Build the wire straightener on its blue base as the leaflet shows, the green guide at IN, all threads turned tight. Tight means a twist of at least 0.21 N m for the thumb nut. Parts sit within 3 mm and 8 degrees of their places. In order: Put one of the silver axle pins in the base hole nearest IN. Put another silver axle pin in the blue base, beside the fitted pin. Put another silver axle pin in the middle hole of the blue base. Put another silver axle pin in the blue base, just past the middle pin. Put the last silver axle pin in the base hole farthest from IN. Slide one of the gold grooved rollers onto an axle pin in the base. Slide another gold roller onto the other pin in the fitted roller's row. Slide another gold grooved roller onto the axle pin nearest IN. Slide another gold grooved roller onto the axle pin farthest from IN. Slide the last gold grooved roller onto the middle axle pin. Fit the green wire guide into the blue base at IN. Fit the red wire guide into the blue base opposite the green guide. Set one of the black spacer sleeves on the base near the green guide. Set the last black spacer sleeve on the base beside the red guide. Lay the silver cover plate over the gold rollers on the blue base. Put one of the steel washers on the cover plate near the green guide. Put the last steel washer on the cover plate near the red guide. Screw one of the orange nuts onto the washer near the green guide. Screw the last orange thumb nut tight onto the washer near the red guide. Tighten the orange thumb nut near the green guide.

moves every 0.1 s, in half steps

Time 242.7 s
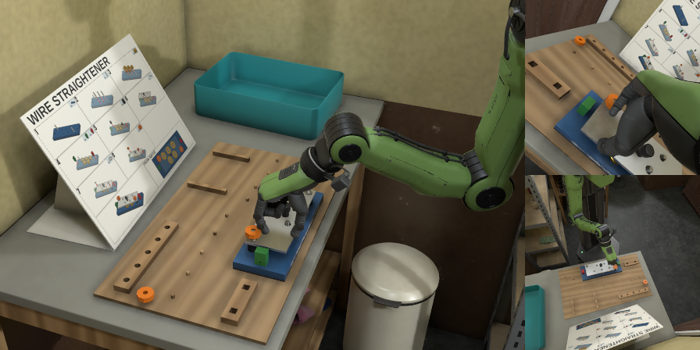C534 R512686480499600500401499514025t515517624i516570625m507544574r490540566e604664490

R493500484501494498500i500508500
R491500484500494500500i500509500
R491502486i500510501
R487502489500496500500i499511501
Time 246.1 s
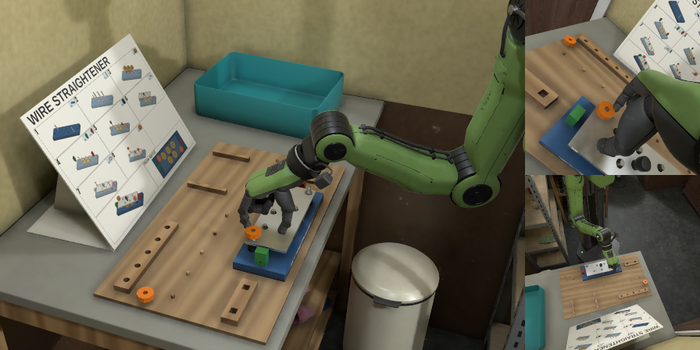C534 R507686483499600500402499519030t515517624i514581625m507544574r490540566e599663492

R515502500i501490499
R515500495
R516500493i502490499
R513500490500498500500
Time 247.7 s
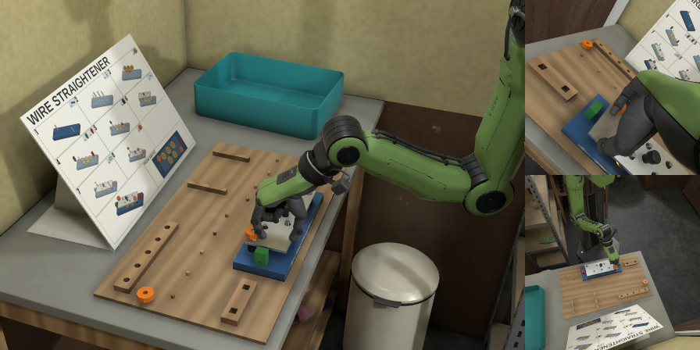C534 R511686477500600500401500510026t515517624i516572625m507544574r490540566e603664487

R485500494500498500500i499511501
R484500496i498513501
R483500500i498513501
R483500504i498513500
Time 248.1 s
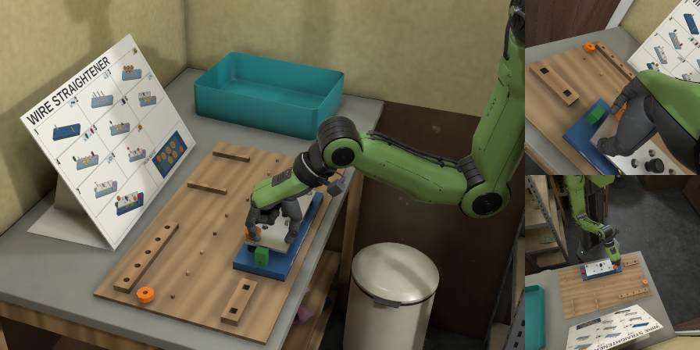C534 R509686476500600500400500509028t515517624i516576625m507544574r490540566e601664486

R484502507500502500500i498511500
R487502510i497508500
R489500513500504500500
R491500512500504500500i498500500
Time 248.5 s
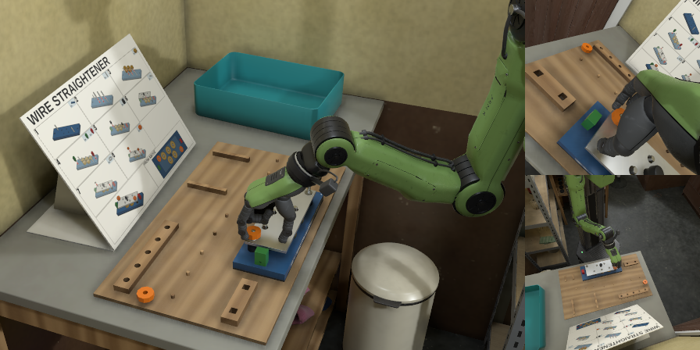C534 R506686477500600500401500510033t515517624i515585626m507544574r490540566e598664486

R493500512500506500500i499497500
R494500515500506500500i499496500
R496500516500506500500i499494500
R499500514500506500500i500494500
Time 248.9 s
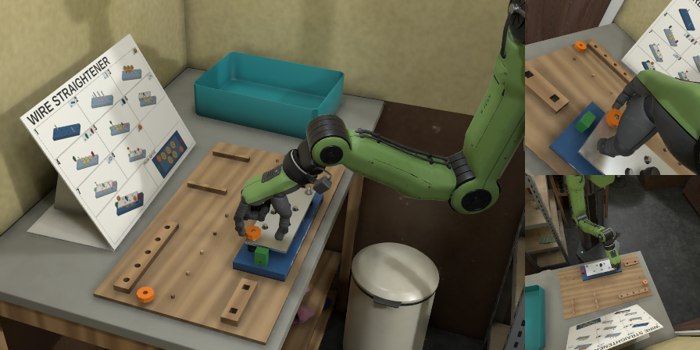C534 R505686479500600500401500514032t515517624i514583626m507544574r490540566e597663488

R503500514500506500500i500493499
R505500515i500493499
R508500514500504500500i500492499
R510500513500504500500i500491499
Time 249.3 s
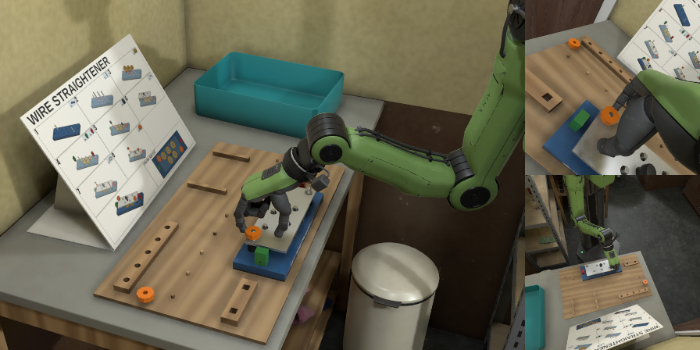C534 R505686481500600500401500517031t515517624i514581625m507544574r490540566e598663490

R513500510500504500500i501491499
R514500508500504500500i501490499
R514498503
R514498501i502490500
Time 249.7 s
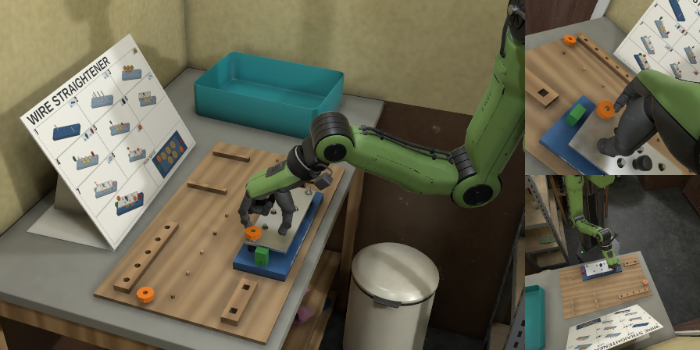C534 R507686483500600500402500519030t515517624i513579625m507544574r490540566e599663492

R516500498i502490500
R517500496i503490500
R516500493500498500500i503490499
R513500490
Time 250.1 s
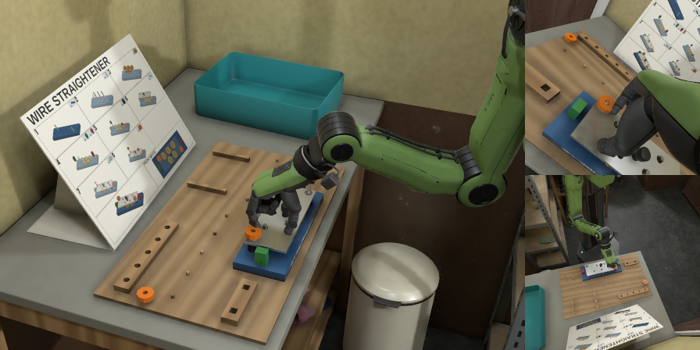C534 R510686483500600500402500519027t515517624i515574625m507544574r490540566e602663492

R511500489500496500500
R510500487500496500500i501498500
R508500486500494500500i501502501
R506500485500494500500i501504501
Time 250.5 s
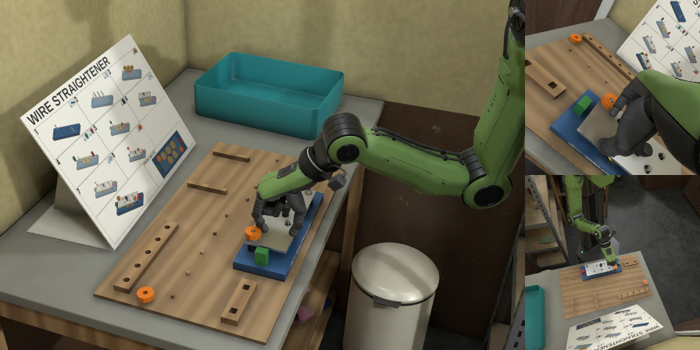C534 R512686482500600500401500516024t515517624i516569625m507544574r490540566e604663491

R502500484500494500500i500505501
R500502485500494500500i500506501
R498502484500494500500i500507501
R493502484i500508501
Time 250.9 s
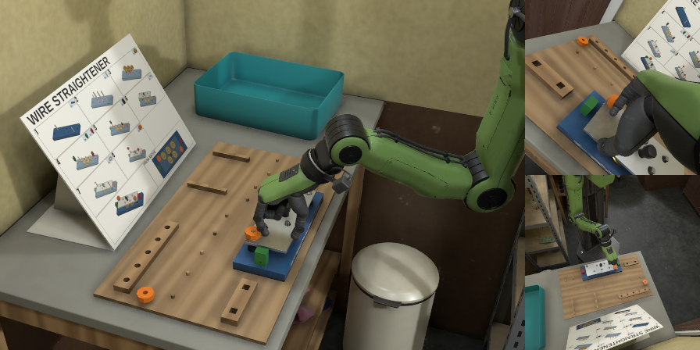C534 R512686479499600500401499513025t515517624i516571625m507544574r490540566e604664489

R491500486500496500500i500508500
R488500487501496498500i500509500
R487502490501496498500i500510500
R484502492i499512501
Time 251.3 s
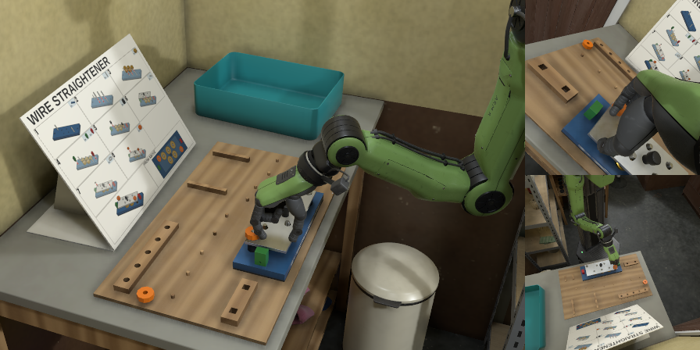C534 R511686477500600500401500510025t515517624i516570624m507544574r490540566e603664487

R485502494500498500500i499513501
R483500495i499515501
R481500499i498517501
R480500503i498519501
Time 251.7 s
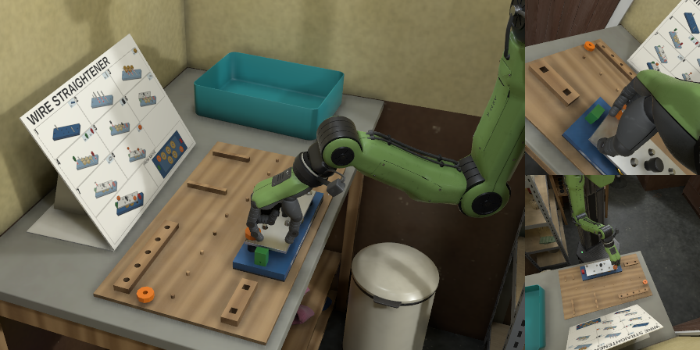C534 R509686476501600500400501509024t515517624i517569624m507544574r490540566e601664486

R481502505499502502500i497520501
R501502503500500500500i497523501
Ri496525500
Ri496523499
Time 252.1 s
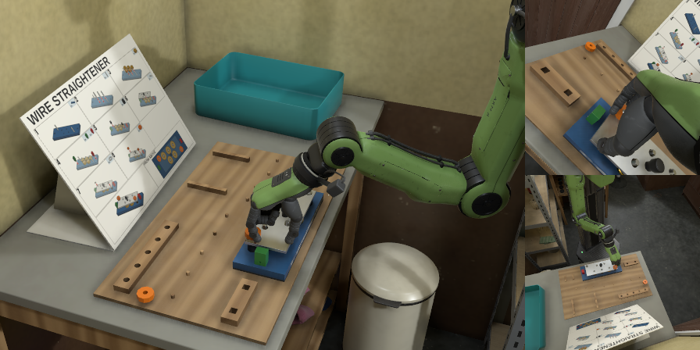C534 R510686476501600500400501509028t515517624i516576626m507544574r490540566e601664485

R494502504i496519499
Ri496519499
Ri496519499
R492500503i496518498
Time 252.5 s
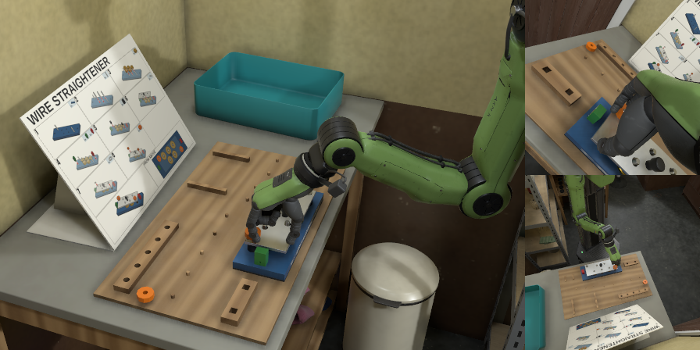C534 R510686475501600500400501508029t515517624i516578626m507544574r490540566e601664485

R494498500500500500500
R494492500i496517498
R493480502
R499480502i499501500
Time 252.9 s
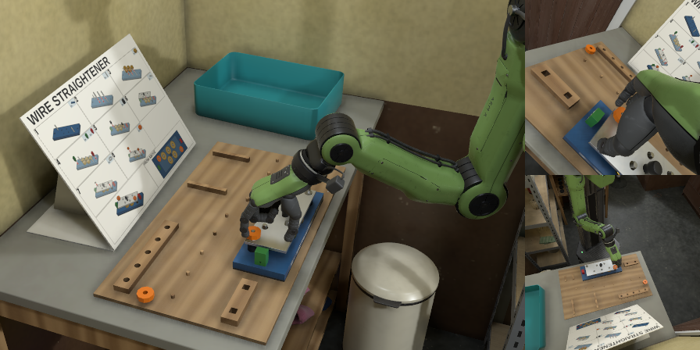C534 R509684475501600500400501508037t515517624i512594624m507544574r490540566e600664485

Ri501491501
Ri503485501
Ri503486501
R498500499
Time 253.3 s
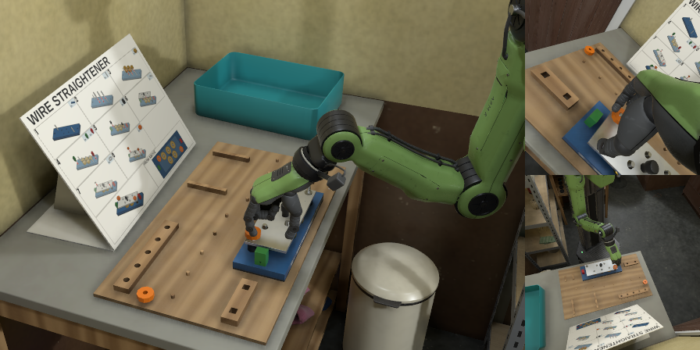C534 R509683475501600500400501508030t515517624i514579625m507544574r490540566e599664485

hold
hold
R501500498500500500500
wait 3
R467506485500494500500i500498500
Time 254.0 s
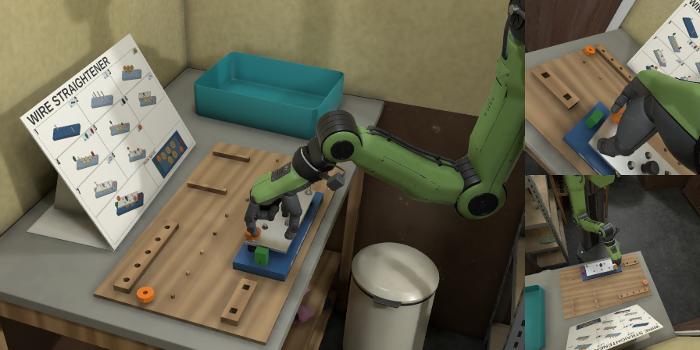C534 R509683475501600500400501508028t515517624i515577626m507544574r490540566e599664485

R432514471500488500500t500509499i501489499m500500499r500500499
R406518459500486500500t500502500i500496500m499500500r500501500
R399522456500486500500t500508499i501491499r500500499
R397522455499486502500t500499500i500503500m500500501r500500501
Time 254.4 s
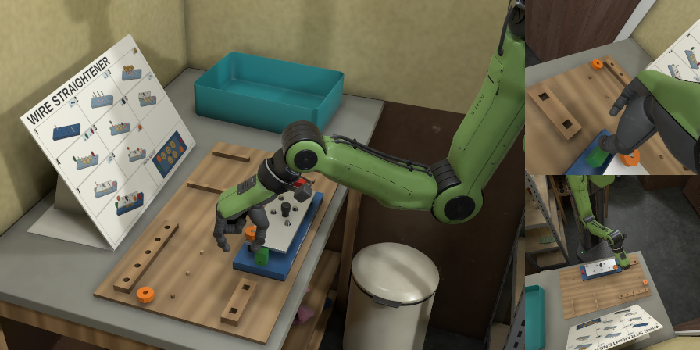C534 R492687468501600500400501499020t515522624i515570625m506544574r490541566e585661477

R399522456499486502500
R397522455499488502500
R397522455499488502500
R405522458499490502500
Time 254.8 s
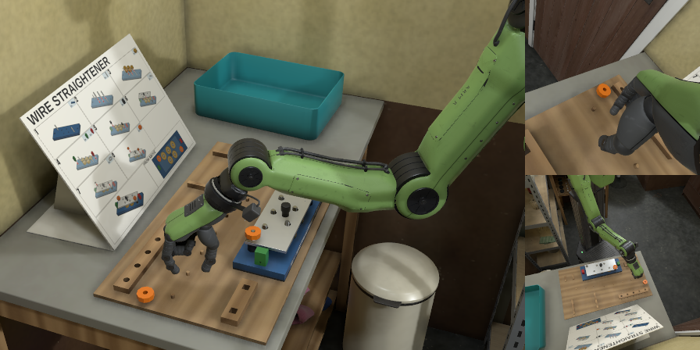C534 R471692459501600500401501490022t515521624i516573625m506544574r490540566e566653471

R413520464499492502500
R428516470499494502500
R445512476499496502500
R470508488
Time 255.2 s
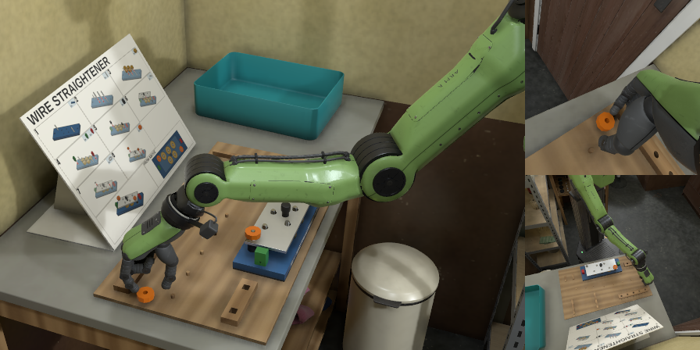C534 R456695452501600500401501485022t515521624i516573625m506544574r490540566e551642467

hold
hold
R502500501
hold
